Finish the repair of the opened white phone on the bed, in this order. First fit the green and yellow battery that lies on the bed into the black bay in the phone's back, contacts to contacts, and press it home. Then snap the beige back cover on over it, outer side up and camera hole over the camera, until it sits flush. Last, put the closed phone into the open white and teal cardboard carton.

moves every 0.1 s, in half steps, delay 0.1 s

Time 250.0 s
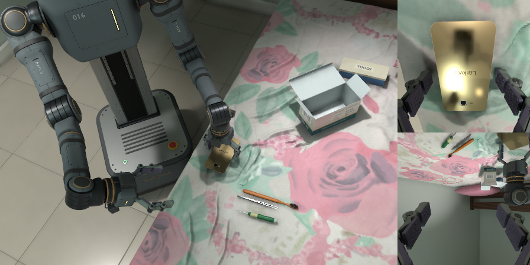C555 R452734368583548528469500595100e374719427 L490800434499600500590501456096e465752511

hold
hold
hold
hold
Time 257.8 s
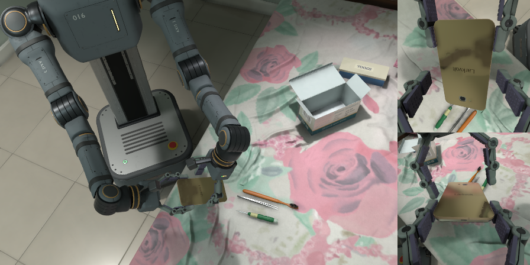C555 R464753372584547527513530406079e378719429 L477756377458590486469500595098e472720460

R499496504620566538500 L517476509504500488472
R497496504621568538500 L517476509504500487500
R497496504612564534500 L517478509504500488460
R497496504594554530500 L513482506504500488460
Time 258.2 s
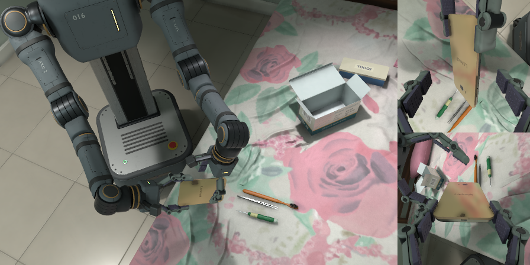C555 R464753373584547527473579445079e378719429 L479753378464592488469500595097e472719459

R497496504569538521500 L509486506501500492460
R498496502540522513500 L503490505501500496460
R498496502 L501494504500500498460
hold
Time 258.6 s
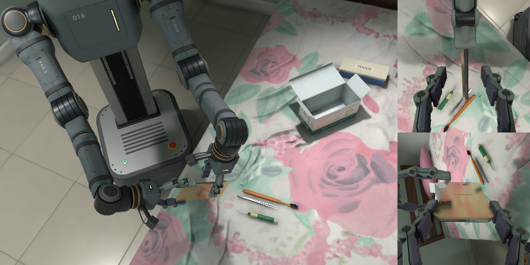C555 R464753373584547527456588483079e378720430 L481751378467594489469500595050e472718458

L500498502500500500460
L498498502500500500470
hold
hold
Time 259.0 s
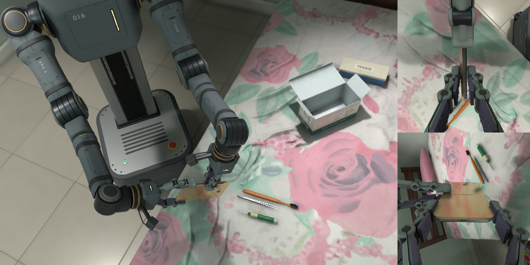C555 R464753372584547527455588485079e378719429 L481751378467594489469500595009e472718458

hold
hold
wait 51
R497496504500500498521
hold
